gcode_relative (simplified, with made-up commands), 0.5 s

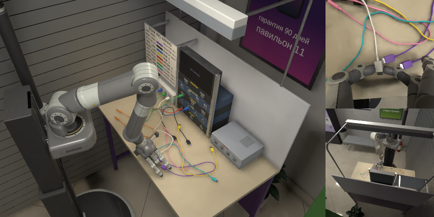R 447 -37 8, 39 -3 -92, 20 -97 11, 17, tips 0 -23 157, 30 113 166, 0 18 160, -30 113 166. Camera 146 -994 1338, 25 68 -69, 94 -35 0

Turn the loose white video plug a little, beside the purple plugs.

G91 G1 X-3.9 Y1.2 Z30.3 A-0.1 B0.0 C9.2 S0.6
M100 (thumb) 0.0 2.3 -0.2
M100 (index) 0.0 -6.5 3.7
M100 (middle) 0.0 -2.3 -0.9
M100 (ring) 0.0 -6.3 3.6
